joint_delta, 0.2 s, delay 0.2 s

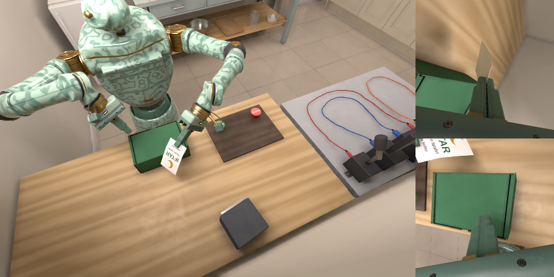R joints 123 41 -80 112 -112 95 30, 544 -94 177, 28 34 -90, 30 -92 -25, 0. L joints 115 38 -86 86 -78 55 -128, 672 60 170, 30 -76 -58, 28 -51 81, 0. Torso joints 147. Base. Camera 1039 37 752, -50 18 -84, 38 92 -3

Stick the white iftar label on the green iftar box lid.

R499500500500499499500500 L483476535506585653266499 B500500500
